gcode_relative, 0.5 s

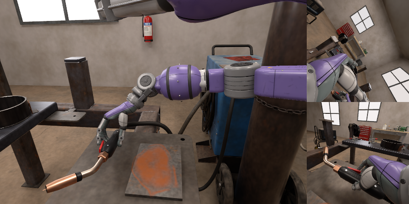R 714 -346 69, 1 48 -88, 99 15 9, 38, tips 14 30 127, 21 93 125, 3 73 124, -16 71 121. L 527 -62 462, 34 -94 4, -93 -33 15, 96, tips 15 12 123, 21 -106 124, 4 -106 125, -13 -107 122. Camera 519 119 410, 12 -91 -39, -99 -12 -2

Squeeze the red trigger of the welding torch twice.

T1 G91 G1 X0.0 Y-0.1 Z13.8 A0.0 B0.0 C0.0 S23.8
